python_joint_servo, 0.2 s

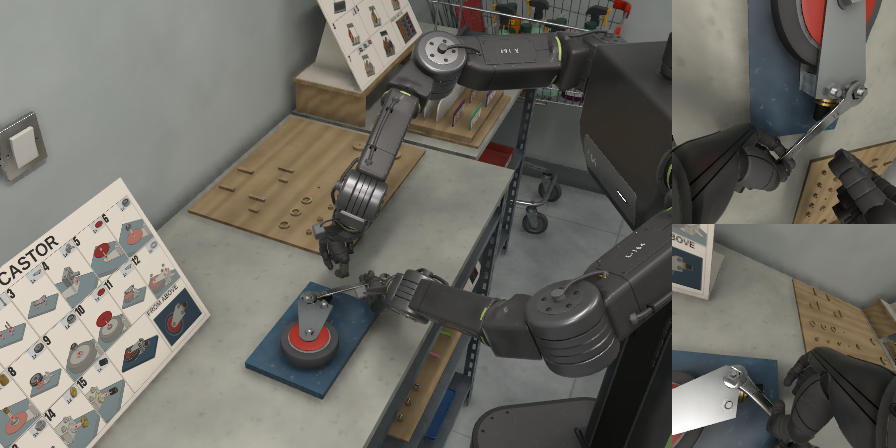R joints 96 4 -120 68 89 -78 137, 584 -29 88, -3 27 -96, 32 -91 -27, 10, tips 14 23 91, 14 56 91, 6 36 62, -8 34 56, -18 33 50. L joints 76 32 -110 91 -61 16 -51, 524 -42 66, 20 -98 0, -1 -1 100, 0, tips 13 -45 100, 20 -47 104, 3 -41 103, -8 -34 49, -18 -34 44. Torso joints 770. Base. Camera 709 924 938, -10 -79 -61, -99 13 0
right.servo_j([1.673, 0.071, -2.088, 1.187, 1.546, -1.363, 2.383])
right.gripper.move(0.010)
right.move_thumb(0.014, 0.023, 0.091)
right.move_index(0.014, 0.056, 0.091)
right.move_middle(0.006, 0.036, 0.062)
right.move_ring(-0.008, 0.034, 0.056)
right.move_little(-0.018, 0.033, 0.050)
left.servo_j([1.321, 0.552, -1.914, 1.583, -1.066, 0.271, -0.884])
left.gripper.move(0.000)
left.move_thumb(0.013, -0.045, 0.100)
left.move_index(0.020, -0.047, 0.104)
left.move_middle(0.003, -0.041, 0.103)
left.move_ring(-0.008, -0.034, 0.049)
left.move_little(-0.018, -0.034, 0.044)
torso.move(0.770)
base.move(0.000, 0.000, 0.000)

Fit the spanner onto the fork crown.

right.gripper.move(0.011)
right.move_thumb(0.014, 0.022, 0.090)
right.move_ring(-0.008, 0.033, 0.055)
left.servo_j([1.266, 0.579, -1.832, 1.565, -1.032, 0.360, -0.984])
left.move_thumb(0.017, -0.061, 0.090)
left.move_index(0.018, -0.037, 0.099)
left.move_middle(0.004, -0.032, 0.098)
left.move_ring(-0.008, -0.034, 0.048)
